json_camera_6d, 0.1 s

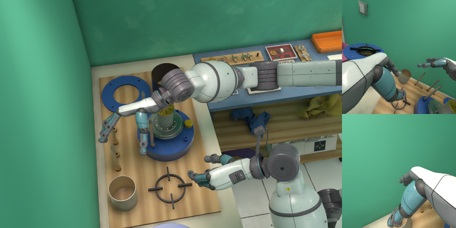R -151 94 1129, -27 96 4, -94 -27 22, 118, tips 21 -11 152, 30 128 154, 6 128 154. L 91 161 1084, -52 -6 85, 72 -56 40, 31, tips 21 -23 153, 22 -94 155, 9 -55 93. Base. Camera 2049, -1 -59 -81
{"right": {"position": [-0.151, 0.094, 1.129], "rotation": [-0.219, -0.021, -0.975, -0.938, -0.270, 0.217], "gripper": 0.118, "thumb": [0.021, -0.011, 0.152], "index": [0.030, 0.128, 0.154], "middle": [0.006, 0.128, 0.154]}, "left": {"position": [0.091, 0.161, 1.084], "rotation": [-0.451, -0.827, -0.336, 0.724, -0.559, 0.403], "gripper": 0.031, "thumb": [0.021, -0.023, 0.153], "index": [0.022, -0.094, 0.155], "middle": [0.009, -0.055, 0.093]}, "base": [0.000, 0.000, 0.000]}

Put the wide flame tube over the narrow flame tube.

{"right": {"position": [-0.159, 0.134, 1.113], "rotation": [-0.246, 0.039, -0.968, -0.932, -0.284, 0.226], "gripper": 0.118, "thumb": [0.021, -0.011, 0.152], "index": [0.030, 0.128, 0.154], "middle": [0.006, 0.128, 0.154]}, "left": {"position": [0.091, 0.161, 1.084], "rotation": [-0.450, -0.827, -0.337, 0.725, -0.559, 0.403], "gripper": 0.031, "thumb": [0.021, -0.022, 0.153], "index": [0.022, -0.094, 0.155], "middle": [0.009, -0.055, 0.093]}, "base": [0.000, 0.000, 0.000]}
